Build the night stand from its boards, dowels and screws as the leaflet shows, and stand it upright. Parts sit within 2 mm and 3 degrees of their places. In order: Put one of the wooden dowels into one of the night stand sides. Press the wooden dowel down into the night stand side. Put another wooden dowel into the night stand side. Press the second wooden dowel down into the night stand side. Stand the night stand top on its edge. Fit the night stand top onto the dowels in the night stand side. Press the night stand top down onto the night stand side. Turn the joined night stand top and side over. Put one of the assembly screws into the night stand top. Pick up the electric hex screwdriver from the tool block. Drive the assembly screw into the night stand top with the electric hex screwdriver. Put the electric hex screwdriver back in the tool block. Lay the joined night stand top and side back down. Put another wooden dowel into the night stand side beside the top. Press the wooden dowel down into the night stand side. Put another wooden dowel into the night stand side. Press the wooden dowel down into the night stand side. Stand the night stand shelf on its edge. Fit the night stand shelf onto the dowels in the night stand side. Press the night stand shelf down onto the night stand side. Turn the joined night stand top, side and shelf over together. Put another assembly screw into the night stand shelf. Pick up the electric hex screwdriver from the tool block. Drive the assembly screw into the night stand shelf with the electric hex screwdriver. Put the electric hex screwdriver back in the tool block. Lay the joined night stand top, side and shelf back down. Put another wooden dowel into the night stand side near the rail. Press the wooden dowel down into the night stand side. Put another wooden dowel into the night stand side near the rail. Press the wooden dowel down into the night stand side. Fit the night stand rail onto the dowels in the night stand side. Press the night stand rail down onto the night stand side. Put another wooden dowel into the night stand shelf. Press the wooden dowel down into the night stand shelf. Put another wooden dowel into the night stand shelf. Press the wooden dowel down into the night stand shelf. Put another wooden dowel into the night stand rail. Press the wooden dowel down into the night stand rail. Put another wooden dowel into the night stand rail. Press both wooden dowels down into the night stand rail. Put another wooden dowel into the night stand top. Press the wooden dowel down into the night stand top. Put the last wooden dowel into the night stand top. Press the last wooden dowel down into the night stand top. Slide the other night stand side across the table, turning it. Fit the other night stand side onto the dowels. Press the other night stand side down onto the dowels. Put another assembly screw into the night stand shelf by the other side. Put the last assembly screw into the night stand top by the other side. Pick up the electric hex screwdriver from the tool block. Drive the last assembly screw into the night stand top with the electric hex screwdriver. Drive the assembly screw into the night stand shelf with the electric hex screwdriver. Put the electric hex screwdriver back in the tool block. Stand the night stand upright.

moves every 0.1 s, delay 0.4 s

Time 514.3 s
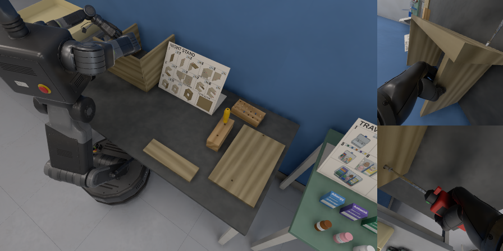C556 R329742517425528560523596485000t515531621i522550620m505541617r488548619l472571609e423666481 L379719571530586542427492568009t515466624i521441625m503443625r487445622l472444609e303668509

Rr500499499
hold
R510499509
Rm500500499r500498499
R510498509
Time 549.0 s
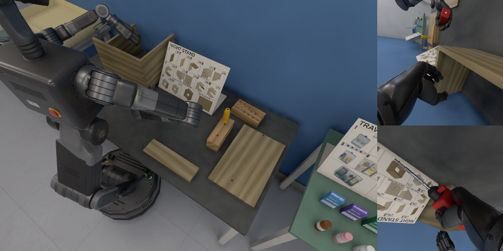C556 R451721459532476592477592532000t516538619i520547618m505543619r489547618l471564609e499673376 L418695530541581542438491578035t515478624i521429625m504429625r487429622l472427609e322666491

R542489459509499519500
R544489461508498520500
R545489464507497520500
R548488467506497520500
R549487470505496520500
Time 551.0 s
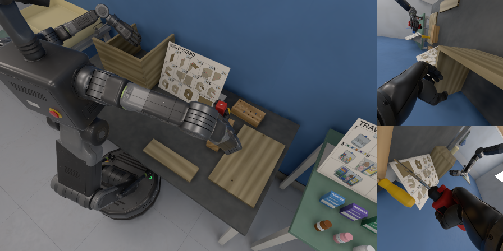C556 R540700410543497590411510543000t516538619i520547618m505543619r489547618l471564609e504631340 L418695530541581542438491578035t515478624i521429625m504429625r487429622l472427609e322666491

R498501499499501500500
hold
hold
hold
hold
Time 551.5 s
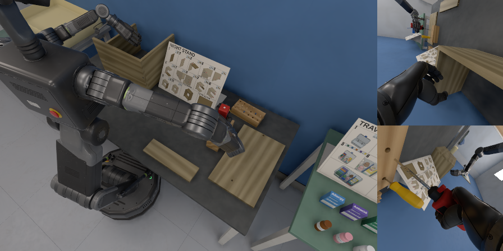C556 R542706410543498590410509543000t516538619i520547618m505543619r489547618l471564609e505637343 L418695530541581542438491578035t515478624i521429625m504429625r487429622l472427609e322666491

hold
R498497501
hold
hold
hold
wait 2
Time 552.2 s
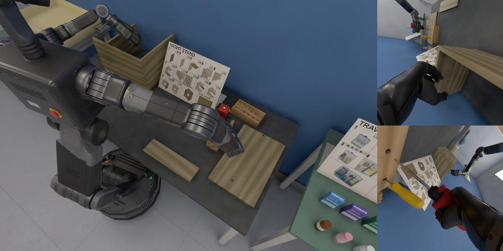C556 R542706410544498590410509544000t516538619i520547618m505543619r489547618l471564609e505636343 L418695530541581542438491578035t515478624i521429625m504429625r487429622l472427609e322666491

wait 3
R498500500
R498502499500499501500
R497504498
R497505498
R497506499
R498506500499500500500
R499506500
R499506500
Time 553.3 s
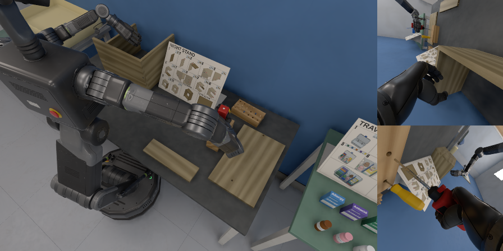C556 R542707410543498590410508543000t516538619i520547618m505543619r489547618l471564609e505637343 L418695530541581542438491578035t515478624i521429625m504429625r487429622l472427609e322666491

R499505500
R499503500
hold
hold
hold
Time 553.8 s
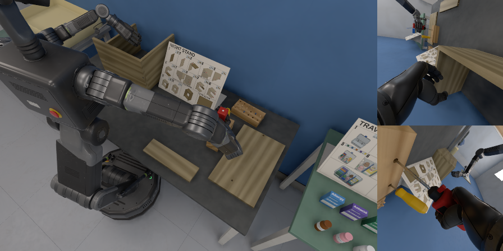C556 R541711410543499590410508543000t516538619i520547618m505543619r489547618l471564609e505640345 L418695530541581542438491578035t515478624i521429625m504429625r487429622l472427609e322666491

R498510500
R498521500
R498529500e500529518
R499525499
R499520500
R498514500
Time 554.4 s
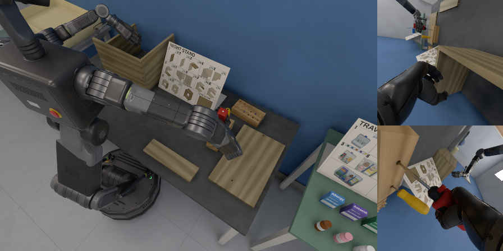C556 R542713410543499590410509543000t516538619i520547618m505543619r489547618l471564609e505642346 L418695530541581542438491578035t515478624i521429625m504429625r487429622l472427609e322666491

R498507500
hold
hold
hold
Rt500517493i500491495l501499500
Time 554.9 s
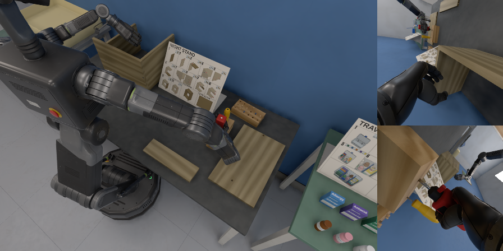C556 R541725410543499590410508543000t516538619i520547618m505543619r489547618l471564609e505654352 L418695530541581542438491578035t515478624i521429625m504429625r487429622l472427609e322666491

Rt501500500i500499500m500499500l500499500
Rt500499500i500501500m500501500r500501500l500501500
Rt500500499i500502500m500503500r500502500l500502500
Rt499500499i500502500m500504500r500503500l500503500
Rt499499500i500503501m500505501r500505501l500503500
R499498499500500500500t498490503i501517505m500518504r499517502l501507500
Rt497480504i502530506m500524505r499522503l503513500
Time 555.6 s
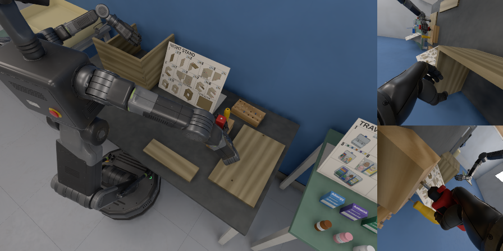C556 R541726410543499590410509543000t517534620i520549619m505543619r489548618l470564609e504655352 L418695530541581542438491578035t515478624i521429625m504429625r487429622l472427609e322666491

Rt497472503i502539503m499526504r499524502l502519499
Rt499470501i502535500m499525503r500523501l501520498
Rt500482500i500518500m499522501r500518501l501514498
Rt501496500i499502501r500514500l500506499
R499499500i499494501m500507500l500502500
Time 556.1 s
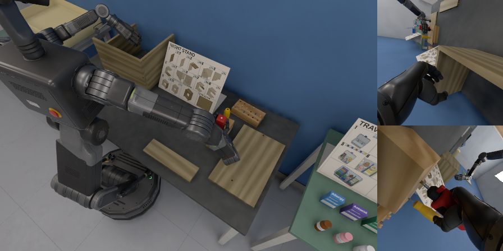C556 R541726410543498590410508543035t515520623i521573625m505566623r488568621l472576609e504655353 L418695530541581542438491578035t515478624i521429625m504429625r487429622l472427609e322666491

Ri500494500
Ri500497500m500501500
hold
hold
R495498491t500506500i500495500m500495500r500495500l500495501 L496500502500499500500t500506500i500494500m500494500r500493500l501493500
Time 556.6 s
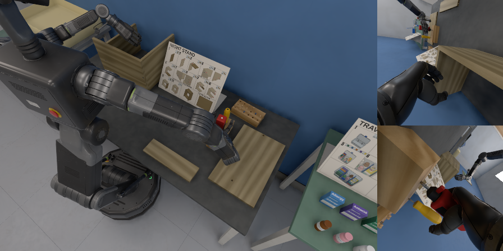C556 R541726410543499590410508543077t515500624i521594625m504591625r488592622l472594607e504655352 L418695530541581542438491578035t515478624i521429625m504429625r487429622l472427609e322666491

R490497480r500490500 L494500503t500510500i500489500m500489500r500489500l501492500
R484495467t500506500i500495500m500495500r500496500l500495501 L491500505500498500500l501493500
R479494461500501500500t500505500i500495500m500495500r500495500l499499499 L490500505500497500500l500494500
R475495463500505501500t500501500i500499500m500499500l499500499 L489500507500496500500
R473497471500509503500t500514500i500493500m500497500l499502498 L489500507500496500500t500501500
R471501485499514504500t500502500i500498500l499507498 L489500508500497500500
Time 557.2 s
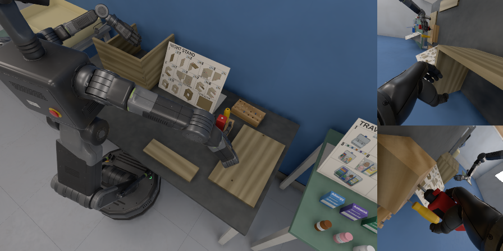C556 R539725405543499590410508543067t515506624i521588625m504588625r488586622l473585610e504654351 L417696531540581542437491577049t515485624i521421625m504421625r487420622l473420609e321666491

R471503498498517505500t500511499i500494500m500496500l499502498 L489501507500497500500
R469504506498519507500t500496500i500501500m500499500l500500499 L489501508500497500500
R467504507499519508500 L489501508500496500500
R462505506499519508500 L489501507500497500500
R459505506499519508500 L489501506500497500500
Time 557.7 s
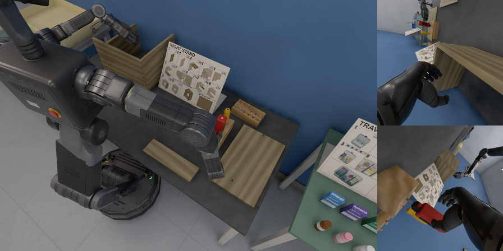C556 R528725392555502583417505555053t515515624i521582625m504583625r488583622l472586610e504646344 L412696534538581545433491573056t515488624i521418625m504418625r487418622l473415609e318666490

R453505507498519509500 L489501507500497500500
R450505508498518510500 L489501508500496500500
R445506510498517511500 L489501508500496500500
R442506511499515511500e495533510 L489500507500497500500
R440505514499514511500 L490500507500497500500
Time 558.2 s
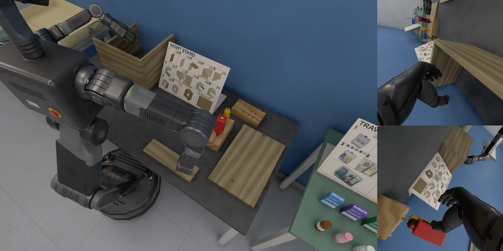C556 R511728394578512561439497579056t515512624i521582625m504582625r488583622l473585609e504644342 L407697537535581547429491570056t515488624i521418625m504418625r487418622l473415609e315666490

R441505517499512511500 L489500507500497500500
R443504522498509512500 L489501508500497500500
R445503527498506512500 L489501508500497500500
R449501533497502512500e486535519 L490501507500496500500
R455499539497499511500e489529522 L490501507500496500500
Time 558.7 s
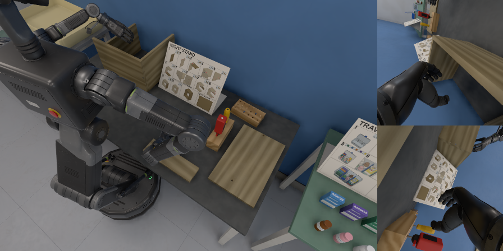C556 R485732399588528538463491592056t515512624i521582625m504583625r488583622l473585609e502657346 L403697541532581548425491565056t515488624i521418625m504418625r487418622l473415609e312666489

R463496546497495511500e494519524 L489501507500497500500
R471493551496492510500e499510524 L489501508500497500500
R480490555495488509500e506499525 L490501508500497500500
R486488556495486508500e510491525 L491501507500497500500
R493485557494484507500e514483524 L490501507500497500500
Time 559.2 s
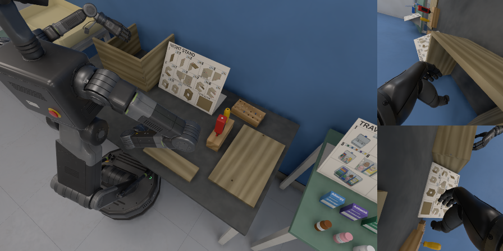C556 R461734414583547531471489595056t515512624i521582625m504583625r488583622l473585609e495675354 L398698545529581550421491561056t515488624i521418625m504418625r487418622l473415609e309666489

R498483557494483506500e516477524 L490500506500496500500
R503481557493482505500e518472523 L490501506
R506479556493482504500e517469523 L491500506500497500500
R508477554493481504500e515467523 L492500505500497500500
R509476554493480503500e514464525 L493500504
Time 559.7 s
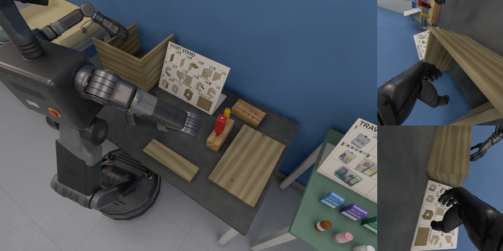C556 R453729441568560542453492588056t515512624i521582625m504583625r488583622l473585609e497675366 L393699548527581551418491557056t515488624i521418625m504418625r487418622l473415609e307666488

R510475552492480503500 L493500504500498500500
R510473551492481502500 L493499504500498500500
R510472549492481502500 L493500504500498500500
R509472545492481502500 L494500503500498500500
R507473540493483501500 L494499503500498500500
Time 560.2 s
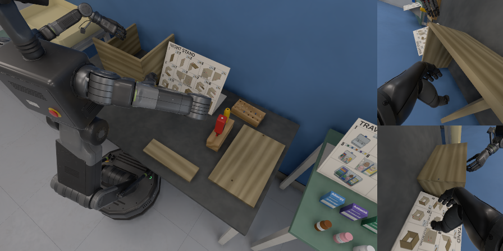C556 R455720468550569552429499570056t515512624i521582625m504583625r488583622l473585609e505661378 L389699551524582552416491553056t515488624i521418625m504418625r487418622l473415609e305666488

R505476533494486501500 L495499502
R503481527495488500500e483430545 L495499502500499500500
R502485519496491500500e475431545 L496499501500499500500
R504488514497495499500e473440536 L497499501
R506490512499498498500e488477515 L498498500500499500500
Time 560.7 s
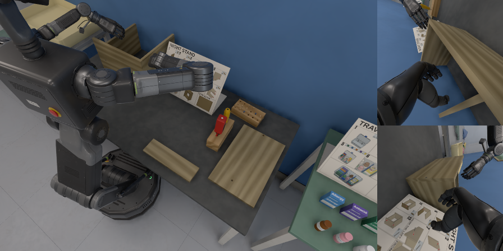C556 R459708490532577555411505545056t515512624i521582625m504583625r488583622l473585609e507639395 L386700554523582553414491550056t515488624i521418625m504418625r487418622l473415609e304665488

R505492510499498499500e505514496 L498499500
R503493506498496500500e512531489
R502493504497494501500e509526491 L499499500
R501491507498494500500e504520497 L499498500500499500500
R500490510498494500500e502519500 L497499501
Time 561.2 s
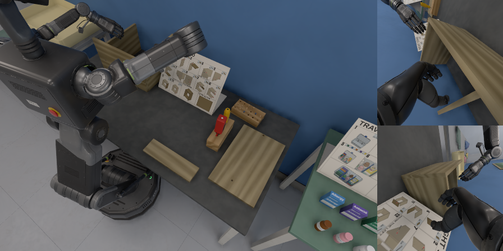C556 R460702500527579555406508534056t515512624i521582625m504583625r488583622l473585609e499613412 L384700555522582553413491549056t515488624i521418625m504418625r487418622l473415609e303666487

R500491509498495500500 L497500501
hold
hold
hold
R500499499 L500498498
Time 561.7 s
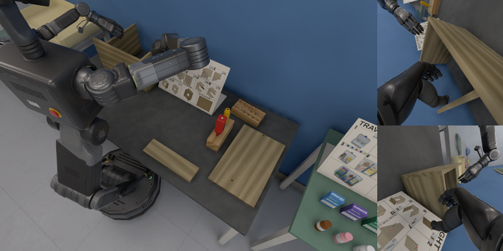C556 R461699504521581554404508525056t515512624i521582625m504583625r488583622l473585609e502624408 L384700555521582553413491548056t515488624i521418625m504418625r487418622l473415609e303666487

B499501499
B496508492
B489520480
B482534466
B477545455
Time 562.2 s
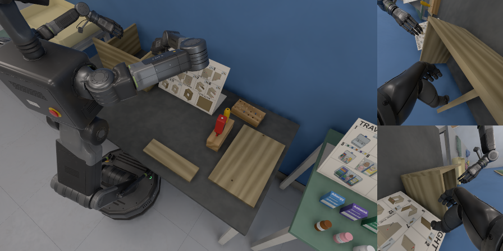C556 R461698505520582554403508524056t515512624i521582625m504583625r488583622l473585609e502626409 L383700555521582553413491548056t515488624i521418625m504418625r487418622l473415609e303665487

B475550451
B476549452
B479542458
B484531468
B491517482
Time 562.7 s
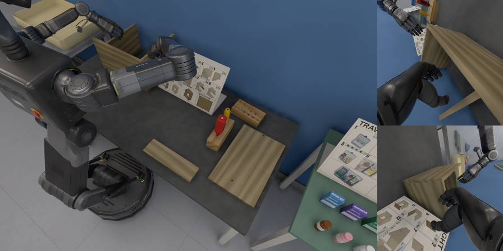C556 R456698494526582551406508534056t515512624i521582625m504583625r488583622l473585609e489625397 L384700552527582551419491557056t515488624i521418625m504418625r487418622l473415609e296665492

hold
hold
hold
hold
hold
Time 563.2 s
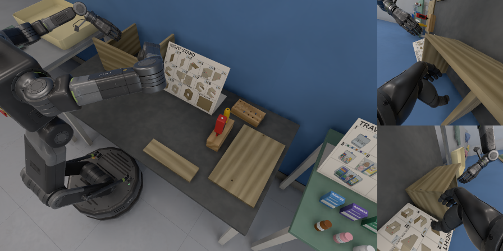C556 R447698483532582548411509545056t515512624i521582625m504583625r488583622l473585609e467627381 L382700550533582547426491566056t515488624i521418625m504418625r487418622l473415609e290665502

hold
hold
hold
hold
hold
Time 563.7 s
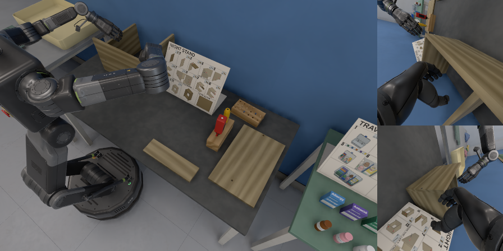C556 R448698483532582548411508545056t515512624i521582625m504583625r488583622l473585609e467626381 L383700550532582547426491566056t515488624i521418625m504418625r487418622l473415609e290665502

hold
R495494507 L495501502
R491489516 L490504506
R486485529 L484508510
R484486537 L480509512
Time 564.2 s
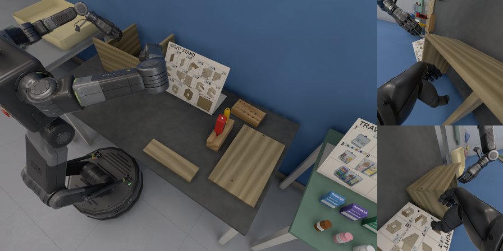C556 R449698484532582548411508545056t515512624i521582625m504583625r488583622l473585609e467626381 L384700550532582547426491566056t515488624i521418625m504418625r487418622l473415609e290665502

R482491543500501500500e483497542 L480509512
R484498543 L482508511
R488503538 L485507509
R493508530 L486506508
R497509520 L490504505
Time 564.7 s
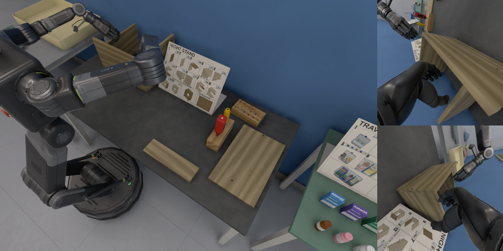C556 R444694495532582548411508545056t515512624i521582625m504583625r488583622l473585609e464625390 L378703554532582547426491566056t515488624i521418625m504418625r487418622l473415609e288666501

R499507513501499499500 L493502503
hold
R500501501 L498499499
hold
hold
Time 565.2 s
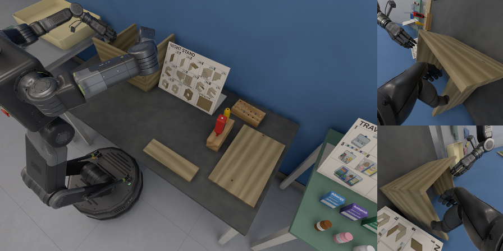C556 R439696511532582547411509545056t515512624i521582625m504583625r488583622l473585609e457629406 L371707559533582547426491566056t515488624i521418625m504418625r487418622l473415609e285666501

hold
hold
hold
R501499498
R501498497
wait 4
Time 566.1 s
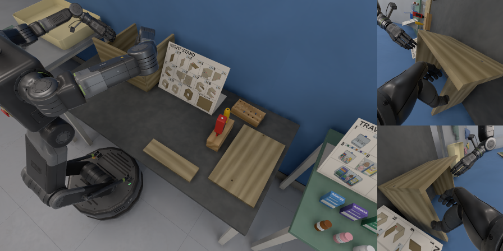C556 R439697513532582548411509545056t515512624i521582625m504583625r488583622l473585609e456631408 L370707559532582547426491566056t515488624i521418625m504418625r487418622l473415609e285666500

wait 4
R502503501 L502503501
R504508504 L504507504
R506514507 L507512507501500500500
R507516509 L509515509
R508516509 L508516509
R507514508 L507514508
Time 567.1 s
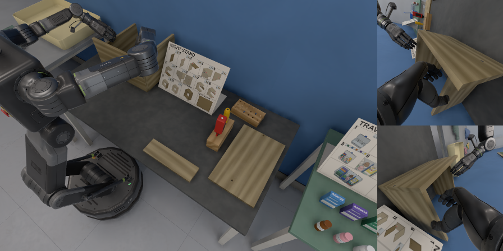C556 R440698513532582548411509545056t515512624i521582625m504583625r488583622l473585609e456631407 L371708560532582547426491566056t515488624i521418625m504418625r487418622l473415609e285667500

R506513507500500500500 L506512506
R505512506 L505511506
R503510504e492508508 L504509504
R503507502 L503506503
hold
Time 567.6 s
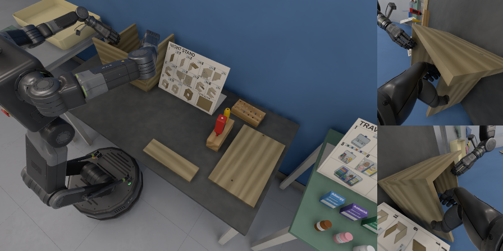C556 R444706517532582548411509545056t515512624i521582625m504583625r488583622l473585609e453639411 L374716564532582548426491566056t515488624i521418625m504418625r487418622l473415609e293668501

L500500500
R500498499
hold
hold
Rt500505500i500495500m500495500r500495500l500494500 Lt500494500i500505500m500505500r501505500l500504500
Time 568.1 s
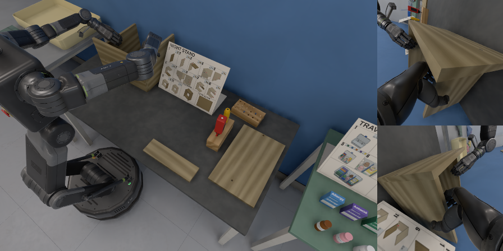C556 R445710520532582548411509545056t515512624i521582625m504583625r488583622l473585609e450643414 L376720567532582548426491566056t515488624i521418625m504418625r487418622l473415609e299669501

R500499498
Rt500505500i500495500m500495500r500495500l500494500 Li500505500m500505500r500505500l500504500
R500499498t500504500i500495500m500495500r500495500l500494500 Lt500496500i500505500m500505500r500505500l500504500
Rt500504500i500495500m500495500r500495500l500494500 L500498498t500496500i500505500m500505500r500505500l500504500
Rt500504500i500495500m500495500r500495500l500495500 Li500504500m500505500r500505500l500504500
Rt500504500i500495500m500495500r500494500l500495500 Lt500497500i500504500m500505500r500505500l500504500
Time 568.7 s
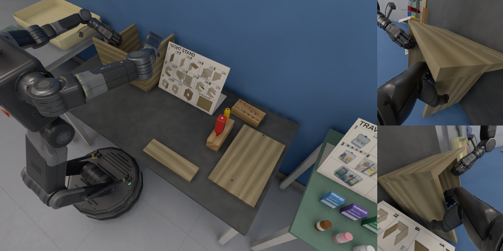C556 R445710520532582548411509545049t515515624i521579625m504579625r488579622l473580609e449643415 L376720567532582548426491566048t515484624i521422625m504421625r488421622l473418609e299668501

Rt500504500i500495500m500495500r500494500l500495500 Lt500497500i500504500m500505500r500505500l500504500
Rt500504500i500495500m500495500r500494500l500495500 Lt500496500i500504500m500505500r500506500l500504500
Rt499505500i500495500m500495500r500494500l500495500 Li500504500m500505500r500506500l500504500
Rt499505500i500495500m500495500r500494500l500495500 Lt500496500i500504500m500505500r500506500l500505500
Rt500505500i500495500m500495500r500494500l500495500 Lt500496500i500504500m500505500r500506500l500505500
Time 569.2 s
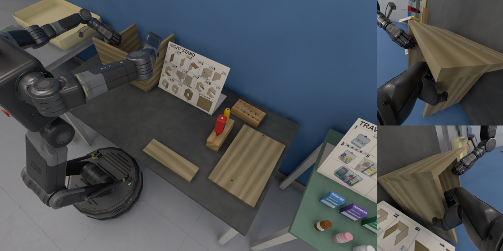C556 R445710520532582548411509545036t515521624i521571625m504571625r488572622l472572609e450643414 L376720567532582548426491566036t515479624i521428625m504429625r488429622l473424609e299669501

Rt500505500i500495500m500495500r500494500l500495500 Lt500496500i500504500m500505500r500506500l500505500
Rt500505500i500495500m500495500r500494500l500495500 Lt500496500i500504500m500505500r500506500l500505500
Rt500505500i500499500m500495500r500494500l500495500 Lt500496500i500504500m500505500r500506500l500506500
Rt500505500m500495500r500494500l500495500 Lt500496500i500505500m500506500r500506500l500506500
Rt500502499i500497499m500500499r500497499 Lt500496500i501500500m500501499r500506499l500506500
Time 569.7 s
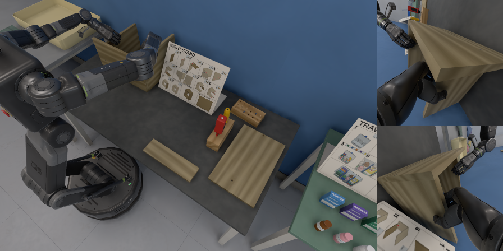C556 R445710520532582548411509545021t515527625i521563626m504563625r488562622l472563609e449643414 L376720567532582548426491566023t515474624i521435625m504437626r488438622l472431609e299669501

Rt501512496i500491497m500497498r500497499 Lt499500500i500501500m500502499r500502499l500506500
Rt502522492i499486496m500494497r500497498 L500499499500499500500t500489497i500506498m500504498r500502499l500505500
Rt503528489i499483494m500492497r501495498 L500498499t502479493i499512496m500507497r501503499
Rt503527489r501494498 Lt503472488i499515494m500509496r501505498
Rt503528489i499483494m501492497r501495498l500499500 Lt503473489
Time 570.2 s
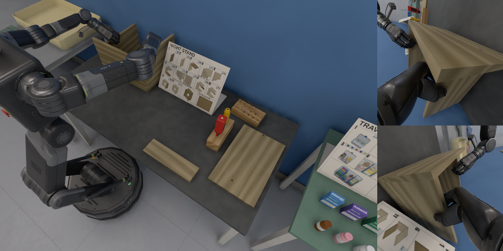C556 R445710520532582548411509545013t515532625i521562626m504559626r487555623l472556609e449643415 L376720566533582548426491566014t515470625i521440626m504442626r487446623l472440609e299669501

Li499515494m501510496r501506497l500501500
Rr501494497
hold
Lr500505498
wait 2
R498497495 L498496496
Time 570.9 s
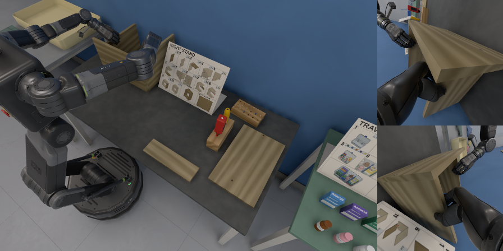C556 R445710520532582548411509544010t516534624i521560626m504558625r488555622l472554609e449643415 L376720566532582548425491566010t516467624i520441625m504443626r487446622l472446609e298669501

R496495491501501500500 L496494493501500499500
R491491484502501499500 L492490488502500499500
R486486477503500498500 L488485482503499498500
R480482469504500498500 L483481475503499497500e459501494
R477480465504500498500t501527489i499482493r500495498 L480479470504499497500e455499492
R477481465504500498500 L479476469504500497500t500474489r501506497
R479481467504501498500 L481479471504500497500
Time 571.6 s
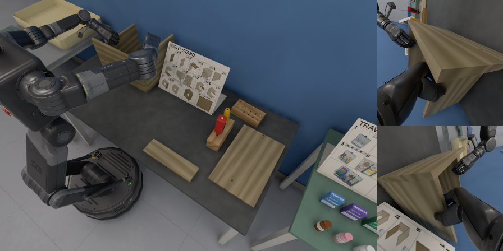C556 R443709517533581548411510545010t516534624i521560626m504558626r488555622l472554609e452641412 L375719564533581549426490566010t516467624i520441625m504443626r487446622l472446609e295670500

R481486469504500499500e499462495 L484483476503499497500
R483489474e505485488 L487487481503499497500
R485492478502500500500t498526489m500491496r501494498 L489489483
R487494479502501499500 L490490484502500498500t497475489r501505498
R487495478503501499500 L490490483502499498500
